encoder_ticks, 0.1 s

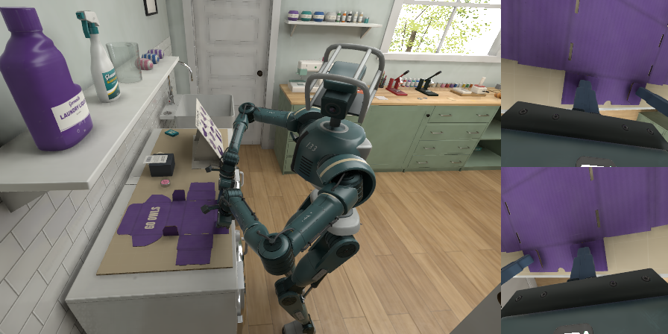R joints 90 35 -112 109 69 -51 83, 457 -72 884, 26 26 -93, 3 -96 -27, 0. L joints 72 39 -91 110 62 -64 75, 457 75 884, 26 -26 -93, -3 -96 26, 0. Torso joints 420. Base. Camera 415 829 1671, -9 -83 -55, -100 8 4
3069,2449,775,3291,2828,1467,2987,0,2872,2489,1012,3297,2754,1319,2905,0,420,0,0,2048

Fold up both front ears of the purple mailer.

3095,2461,781,3308,2851,1437,2978,0,2896,2497,1020,3309,2781,1283,2898,0,420,0,0,2048
